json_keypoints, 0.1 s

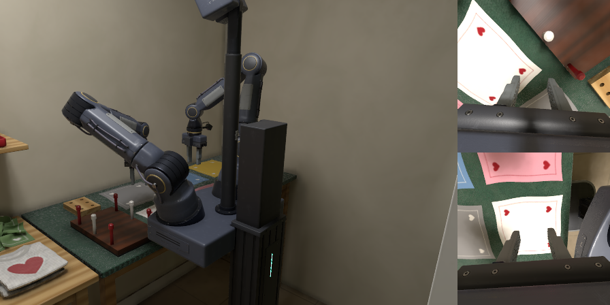R 309 -177 228, 0 0 -100, -100 1 0, 45. L 406 47 161, 1 0 -100, 74 67 1, 45. Base. Camera -712 883 680, 59 -76 -27, -78 -62 4
{"right": {"points": [309.5, -177.9, 347.7, 341.4, -177.6, 227.6, 276.8, -177.3, 227.8]}, "left": {"points": [405.6, 47.2, 280.9, 430.3, 68.9, 161.1, 382.4, 25.7, 160.8]}, "base": [0.0, 0.0, 0.000]}

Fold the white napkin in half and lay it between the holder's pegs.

{"right": {"points": [314.6, -175.8, 325.8, 346.8, -175.5, 205.8, 282.2, -175.1, 205.9]}, "left": {"points": [389.1, 33.6, 279.7, 416.2, 51.2, 159.8, 361.4, 16.9, 159.7]}, "base": [0.0, 0.1, 0.000]}
